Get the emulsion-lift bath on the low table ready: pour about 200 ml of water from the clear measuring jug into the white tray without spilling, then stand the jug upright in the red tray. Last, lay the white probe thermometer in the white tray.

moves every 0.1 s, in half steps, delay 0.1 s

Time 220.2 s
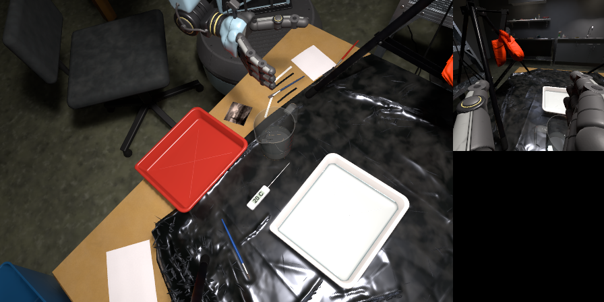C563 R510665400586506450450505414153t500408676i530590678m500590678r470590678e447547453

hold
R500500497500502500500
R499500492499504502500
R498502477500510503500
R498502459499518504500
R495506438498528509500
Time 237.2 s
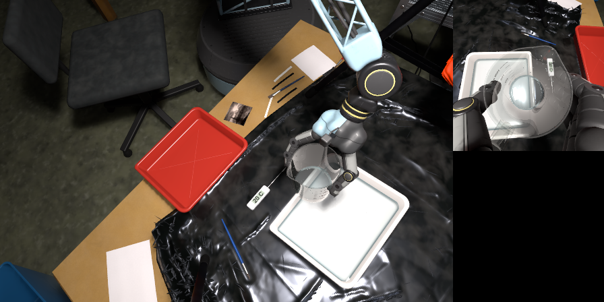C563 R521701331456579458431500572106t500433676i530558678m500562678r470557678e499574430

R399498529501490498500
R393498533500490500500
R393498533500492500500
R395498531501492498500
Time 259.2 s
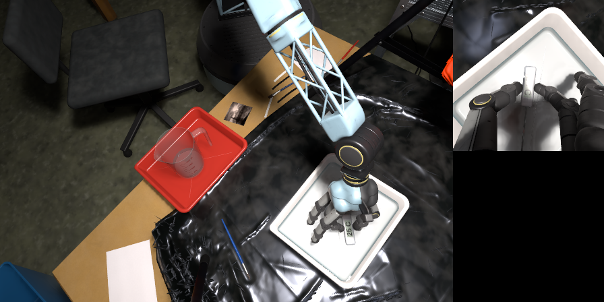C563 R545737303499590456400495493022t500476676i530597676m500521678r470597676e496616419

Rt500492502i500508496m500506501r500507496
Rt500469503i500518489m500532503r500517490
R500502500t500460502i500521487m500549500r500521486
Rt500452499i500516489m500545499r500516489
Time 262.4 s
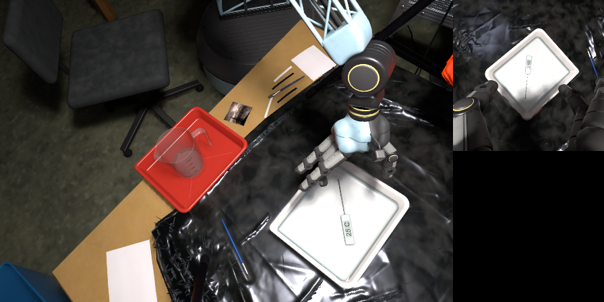C563 R545695323499590456400495493124t500426677i530625657m500573678r470623658e487571430

hold
hold
hold
hold
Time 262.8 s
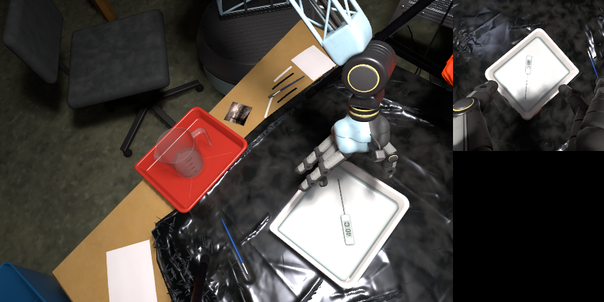C563 R545695323499590456400495493124t500426677i530625657m500573678r470623658e486572430

hold
hold
hold
hold
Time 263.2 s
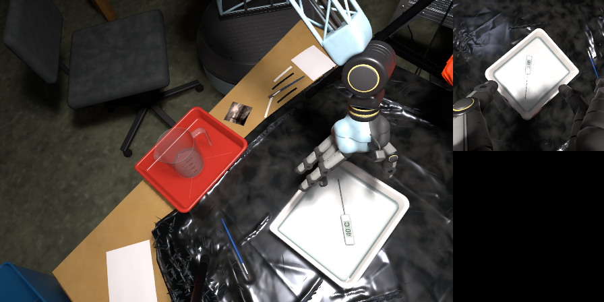C563 R545695323499590456400495493124t500426677i530625657m500573678r470623658e486572430

hold
hold
hold
hold
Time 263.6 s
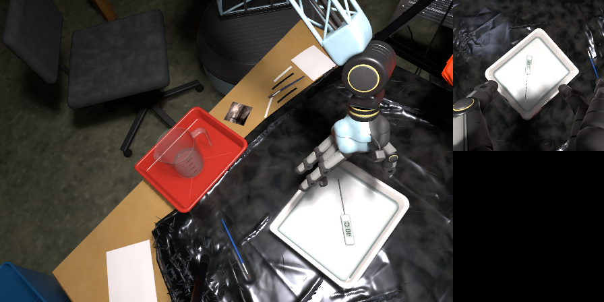C563 R545695323499590456400495493124t500426677i530625657m500573678r470623658e486572430

hold
hold
hold
hold
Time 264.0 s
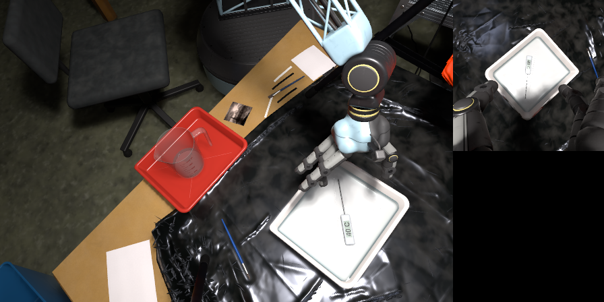C563 R545695323499590456400495493124t500426677i530625657m500573678r470623658e486572430

done
